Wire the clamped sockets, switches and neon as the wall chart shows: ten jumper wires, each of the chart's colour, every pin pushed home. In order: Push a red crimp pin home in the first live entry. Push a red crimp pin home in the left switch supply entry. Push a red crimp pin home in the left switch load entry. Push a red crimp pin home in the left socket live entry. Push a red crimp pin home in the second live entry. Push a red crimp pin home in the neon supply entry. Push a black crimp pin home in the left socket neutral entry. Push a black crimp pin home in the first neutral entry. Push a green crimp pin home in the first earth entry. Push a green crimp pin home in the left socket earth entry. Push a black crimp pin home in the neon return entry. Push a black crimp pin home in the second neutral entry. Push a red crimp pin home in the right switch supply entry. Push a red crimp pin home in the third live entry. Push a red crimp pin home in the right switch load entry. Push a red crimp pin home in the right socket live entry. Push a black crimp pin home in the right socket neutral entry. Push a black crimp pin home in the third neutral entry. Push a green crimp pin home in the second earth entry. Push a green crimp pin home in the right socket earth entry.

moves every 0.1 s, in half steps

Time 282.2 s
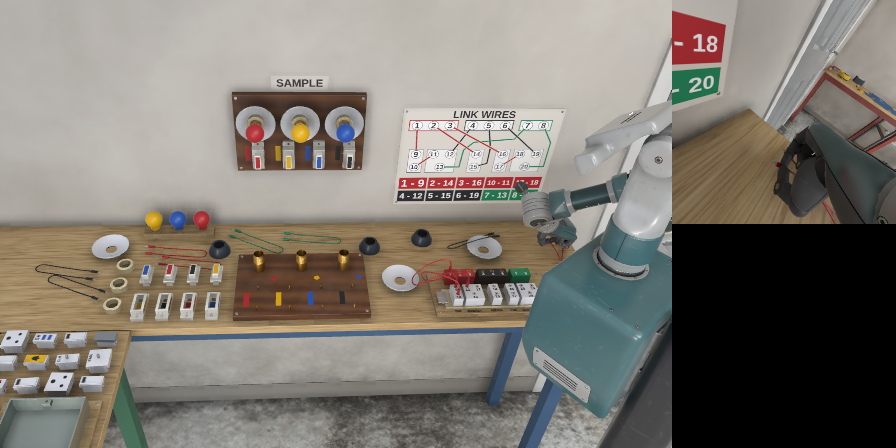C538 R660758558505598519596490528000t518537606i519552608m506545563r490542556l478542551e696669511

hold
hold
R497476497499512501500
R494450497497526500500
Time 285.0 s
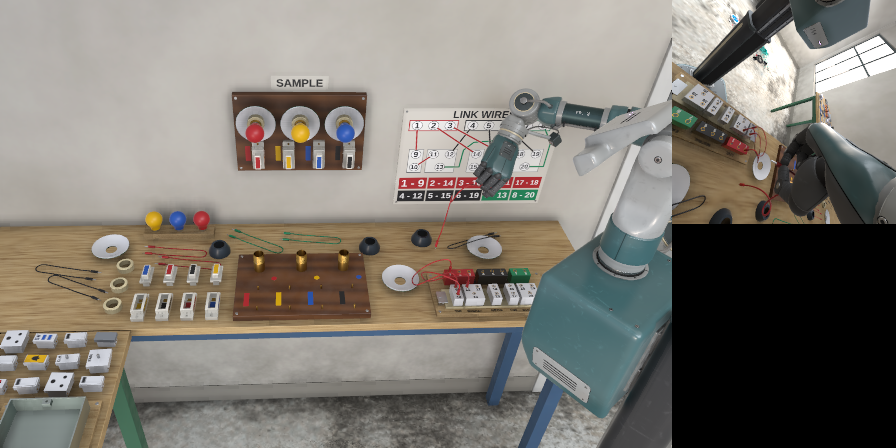C538 R599702540462592509479501402000t517538607i519552609m506545563r490543555l478542550e686648516

R477618461509478545500
R476614456506478545500
R473612454503480545500
R473604454503482542500e485542510
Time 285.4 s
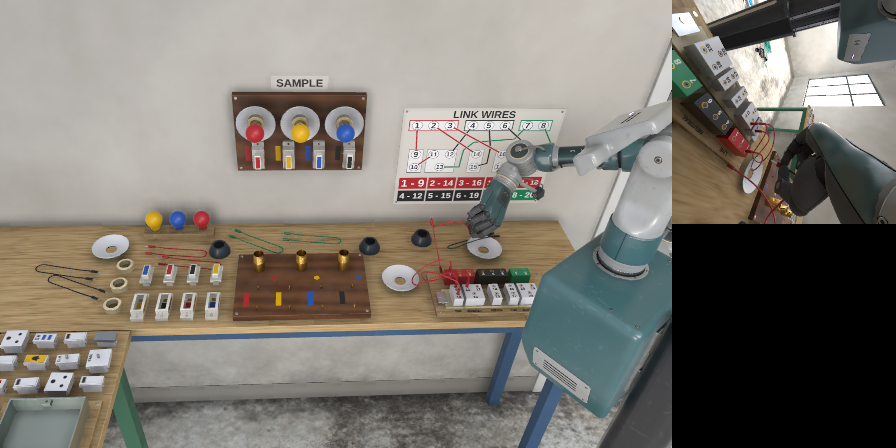C538 R591729530430572503495499400000t517538607i519552609m506545563r490543555l478542550e688659516

R474590458503484537500
R479570465502486530500
R486550475502488521500t505526479i507475477
R491530483502494513500t504523483i506478481m500500499
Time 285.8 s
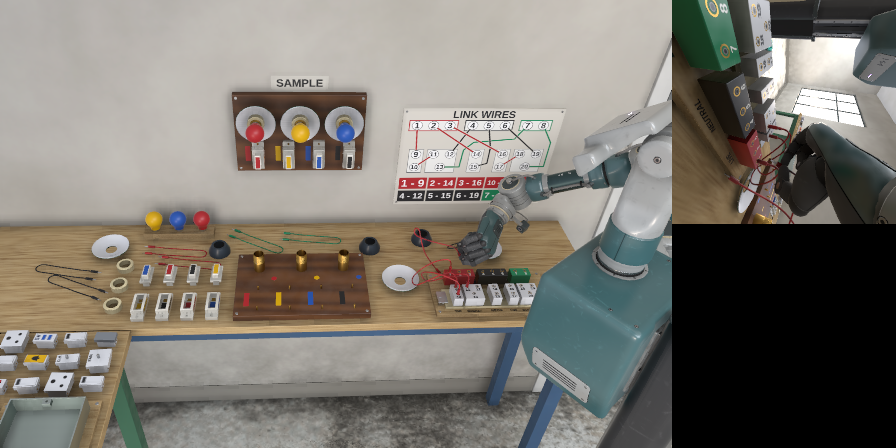C538 R587742524418557496504500400000t517538607i519552609m506545562r490543555l478542550e684667519

R496512490500498506500t503519487i504481485m500501498r500501498l500501499
Rt502515490i503485489
Rt502514491i503486490r499500500
Rm500499501l501499501
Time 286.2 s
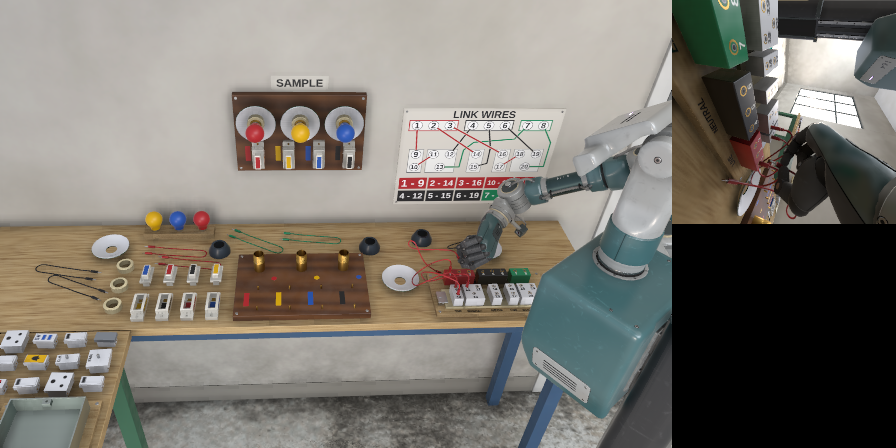C538 R586743523417556496505500400000t517538607i519552609m506546561r490544554l477543549e683668519

hold
hold
hold
hold
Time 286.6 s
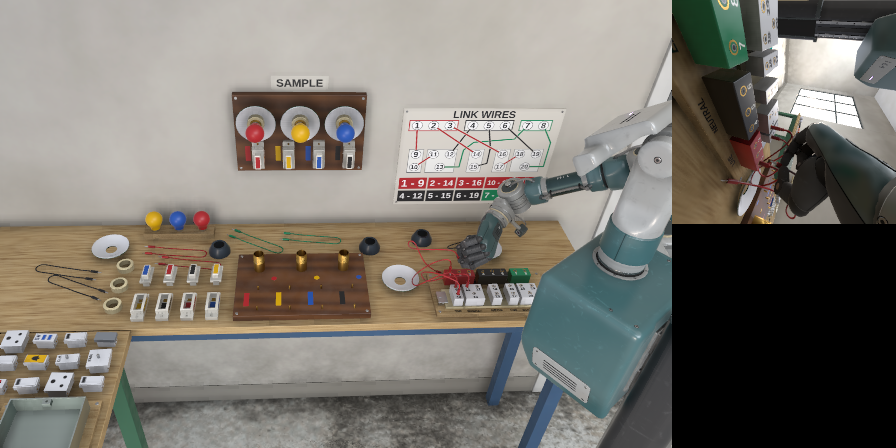C538 R586743523417556496505500400000t517538607i519552609m506545562r489543555l478542550e683668519

hold
hold
hold
hold
